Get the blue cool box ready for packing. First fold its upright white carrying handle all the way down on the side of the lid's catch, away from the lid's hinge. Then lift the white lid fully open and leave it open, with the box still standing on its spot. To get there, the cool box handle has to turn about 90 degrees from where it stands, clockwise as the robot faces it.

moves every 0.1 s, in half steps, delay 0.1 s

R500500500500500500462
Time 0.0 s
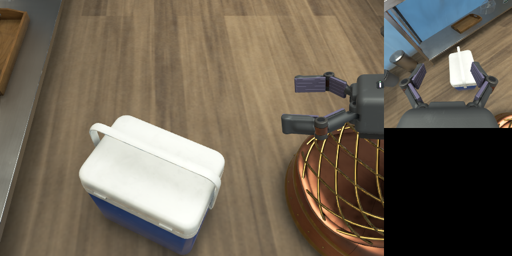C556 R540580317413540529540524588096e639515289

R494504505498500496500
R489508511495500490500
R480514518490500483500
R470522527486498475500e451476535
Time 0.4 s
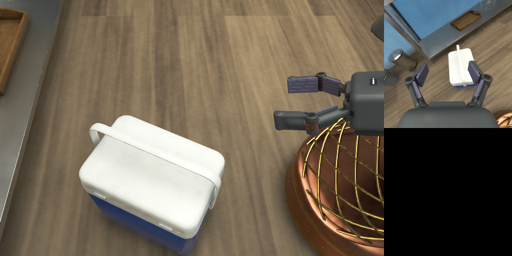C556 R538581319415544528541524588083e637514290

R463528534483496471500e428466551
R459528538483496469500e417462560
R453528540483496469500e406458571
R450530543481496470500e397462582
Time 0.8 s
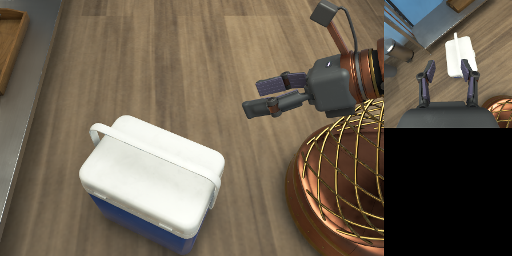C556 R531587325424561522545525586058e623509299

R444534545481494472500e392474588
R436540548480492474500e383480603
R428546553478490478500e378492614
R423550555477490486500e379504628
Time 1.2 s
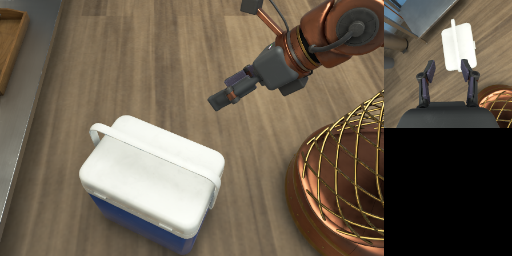C556 R520595334439578511547525584058e602505314

R423550553477490494500e390512637
R430542545478490504500e408516637
R441536539481492510500e431520623
R449536535483496512500e444532595
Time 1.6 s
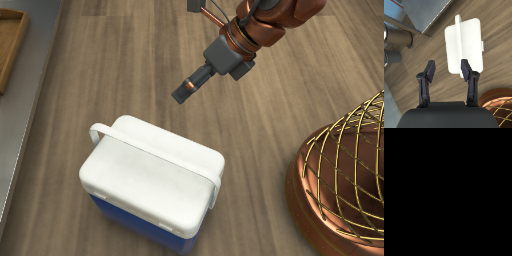C556 R503606345443582493542537583058e579508339

R450532527483496514500e458542564
R454528522483496516500
R462522520485498515500
R471514515487498515500
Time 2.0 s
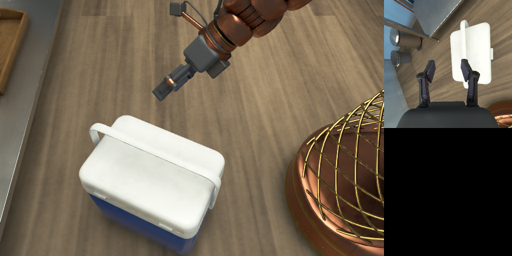C556 R494613350437576483538548579058e569517354

R483510508
hold
hold
hold
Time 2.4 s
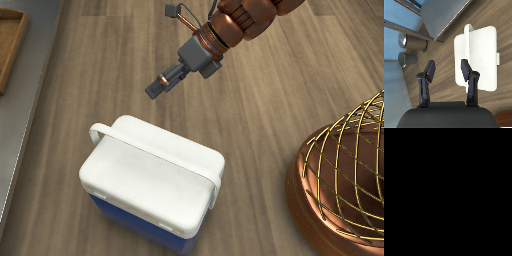C556 R490615352433571479533555577058e567522356

hold
R500504500
R500514500e500516500
R500526500e500528500
R500538500e500540500
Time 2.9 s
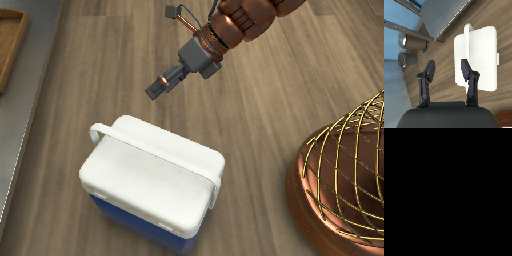C556 R490616352433571479533555577058e567523356

R500546500e498548500
R500558502e498556498
R500558500e498556498
R500552500e498552498
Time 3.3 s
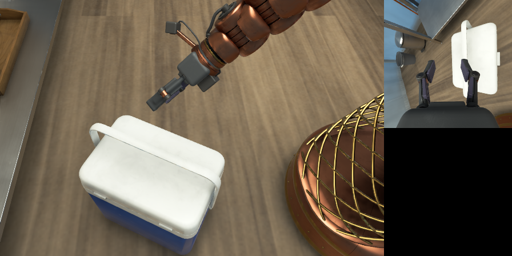C556 R490626352433571479533555577058e567533355

R500544500e500546500
R500542500e502544500
R500546500e500546500
R500546500e500546500
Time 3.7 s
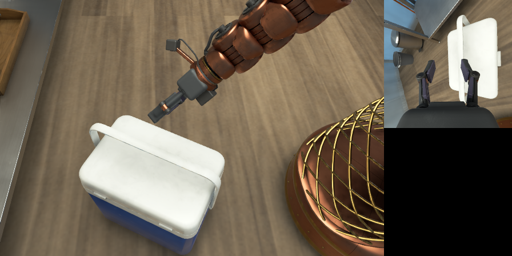C556 R490637352433571479533555577058e567543355

R500546500e500546500
R500544500e500546500
R500544500e500544500
R500540500e500542502
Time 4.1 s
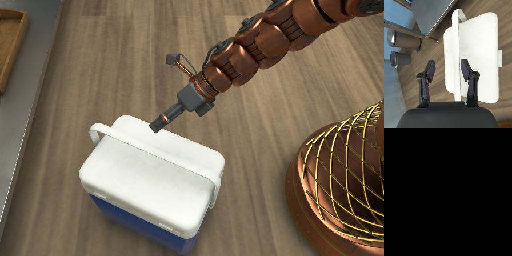C556 R490646352433571479533555577058e567553355

R500542500e500542502
R500540500e502542502
R500532500e504536502
R500518500e504520500
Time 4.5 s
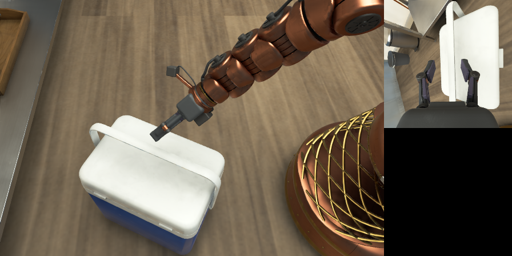C556 R490655352433571479533555576058e567562356

Re500508500
hold
hold
hold
R497520490500500502478
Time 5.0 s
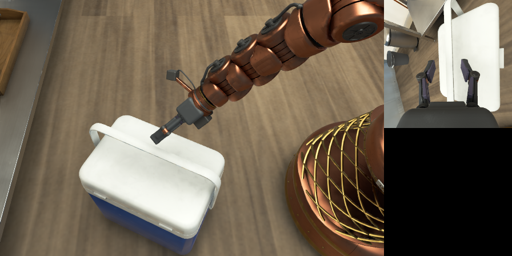C556 R490657352432571479533555577058e567565356

R492538479
R487550471
R487548471
R492542477498500500500
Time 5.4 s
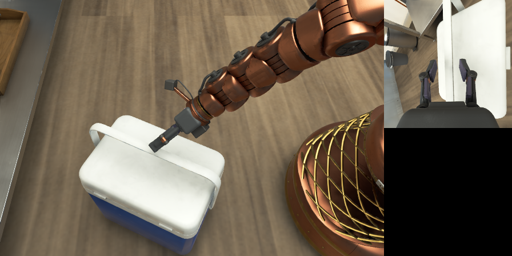C556 R488664349432570479533555577047e565571352

R497534486
R505520512494500503500
R513512537490500505500
R526510562486498505500
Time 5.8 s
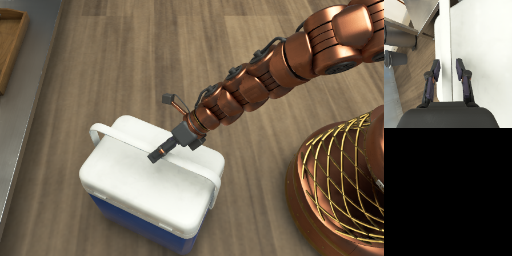C556 R488671346432569477533557576036e563578350

R533516579484498505500
R536522587482500506500
R534528585481498508500
R533538579481498508500
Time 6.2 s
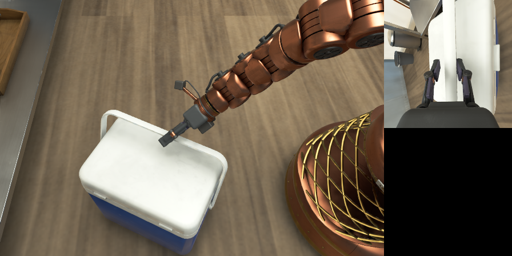C556 R494675361429564470530566569036e564582365

R531550572482498506500
R528562564480498506500e503570622
R526570560479498510500
R523580552477500510500
